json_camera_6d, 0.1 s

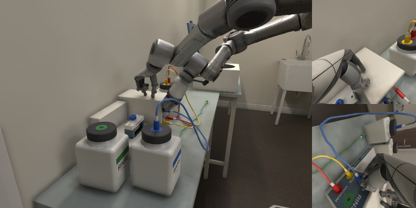R 48 18 913, -47 57 67, -36 57 -74, 0, tips 17 41 132, 18 59 134, 7 47 75, -11 44 67. L -31 -46 924, 12 86 49, 80 20 -57, 14, tips 15 -30 134, 16 -74 136, 7 -47 80, -11 -43 71. Base. Camera 452, 0 -94 -33
{"right": {"position": [0.048, 0.018, 0.913], "rotation": [0.806, 0.588, 0.061, -0.360, 0.569, -0.739], "gripper": 0.000, "thumb": [0.017, 0.041, 0.132], "index": [0.018, 0.059, 0.134], "middle": [0.007, 0.047, 0.075], "ring": [-0.011, 0.044, 0.067]}, "left": {"position": [-0.031, -0.046, 0.924], "rotation": [0.589, -0.459, 0.665, 0.798, 0.204, -0.567], "gripper": 0.014, "thumb": [0.015, -0.030, 0.134], "index": [0.016, -0.074, 0.136], "middle": [0.007, -0.047, 0.080], "ring": [-0.011, -0.043, 0.071]}, "base": [0.000, 0.000, 0.000]}

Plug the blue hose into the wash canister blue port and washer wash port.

{"right": {"position": [0.051, 0.024, 0.917], "rotation": [0.812, 0.581, 0.054, -0.362, 0.573, -0.735], "gripper": 0.000, "thumb": [0.016, 0.041, 0.132], "index": [0.017, 0.060, 0.134], "middle": [0.007, 0.047, 0.075], "ring": [-0.011, 0.044, 0.067]}, "left": {"position": [-0.030, -0.033, 0.927], "rotation": [0.586, -0.461, 0.666, 0.800, 0.197, -0.567], "gripper": 0.038, "thumb": [0.012, -0.010, 0.135], "index": [0.015, -0.080, 0.137], "middle": [0.006, -0.047, 0.080], "ring": [-0.011, -0.043, 0.072]}, "base": [0.000, 0.000, 0.000]}
